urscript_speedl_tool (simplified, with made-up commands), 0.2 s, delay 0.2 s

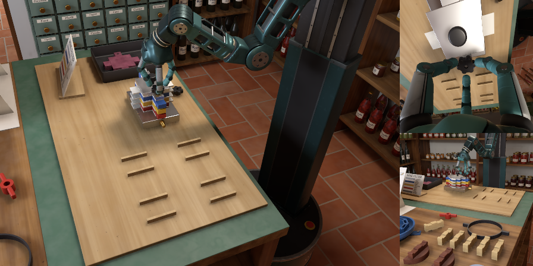R -91 697 1033, 0 100 0, 94 0 -34, 39, tips 0 -28 152, 24 14 153, -24 14 153. Base. Camera 856, 4 65 76, 100 -6 0

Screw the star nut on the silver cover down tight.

speedl(in_tool([0.000, 0.000, 0.004, 0.01, -0.01, -0.03]), a=5)
rq_move(224)
set_thumb([0.000, -0.004, 0.001])
set_index([0.000, 0.000, 0.000])
set_middle([0.000, 0.000, 0.000])
set_base([0.000, 0.000, 0.00])
